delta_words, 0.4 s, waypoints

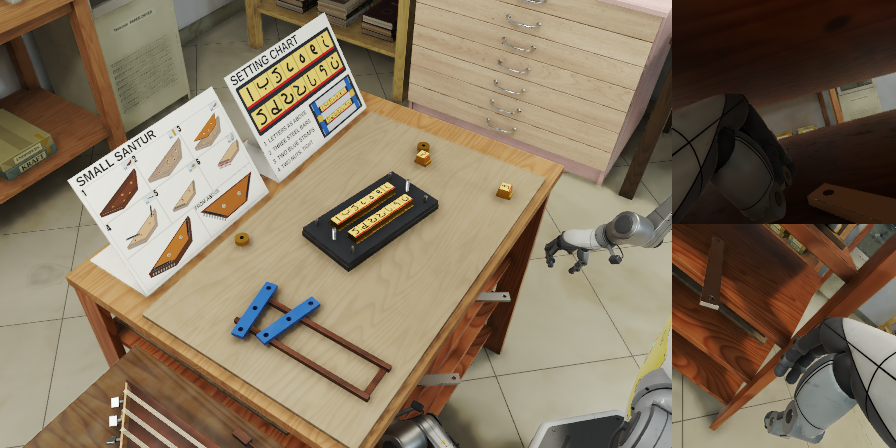R 630 1337 1205, -8 100 4, -86 -9 50, 41, tips 14 23 134, 26 79 135, 7 80 135, -11 43 71. L 11 1352 842, -33 64 69, 67 68 -32, 0, tips 22 -48 87, 19 -50 134, 7 -47 81, -11 -43 72. Base. Camera 1843, 0 70 72, 100 0 0

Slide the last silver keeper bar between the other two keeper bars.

R right 0t500500500i500500500m500499500r500500500 L left 81 down 2 away 2 tipaway 2 ccw 7 tipright 1t500499500i499499501m500500500r500500500 B500500500
